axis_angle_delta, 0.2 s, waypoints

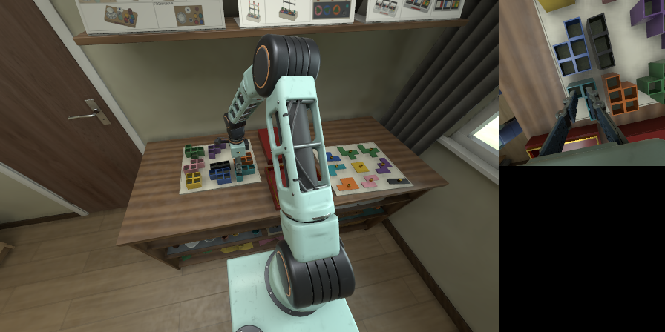R 531 80 88, 1 0 -100, 100 1 1, 22. Base. Camera -5 121 733, 63 -12 -77, -18 -98 0

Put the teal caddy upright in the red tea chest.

position: 0.1 0.0 -1.6; rotation: -0.03 -0.97 0.22 0.1
base: 0.0 0.0 0.0
